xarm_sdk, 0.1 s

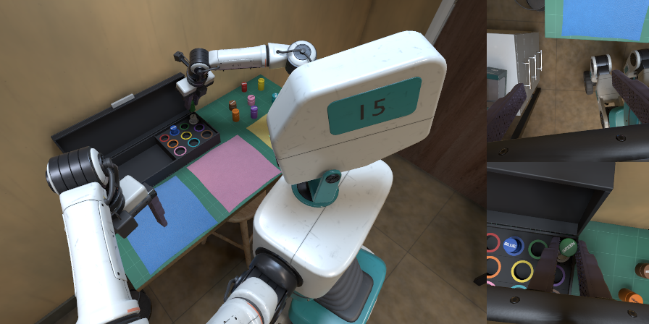R 665 -195 908, 41 -8 -91, -19 -98 1, 25. L 305 318 1067, 0 0 -100, 0 -100 0, 128. Base. Camera -20 366 1646, 38 -48 -79, -80 -60 -2
right.set_servo_cartesian([665.4, -194.6, 907.9, 179.7, -24.9, -10.8])
right.set_gripper_position(164)
left.set_servo_cartesian([305.0, 317.7, 1067.2, -180.0, 0.0, 0.0])
left.set_gripper_position(850)
base.move(0.0, 0.0, 0.0)

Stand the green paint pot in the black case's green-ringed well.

right.set_servo_cartesian([668.1, -157.1, 900.9, 179.9, -24.9, -10.8])
right.set_gripper_position(124)
left.set_servo_cartesian([304.8, 317.8, 1067.1, -180.0, 0.0, 0.0])
base.move(-0.2, 0.0, 0.0)
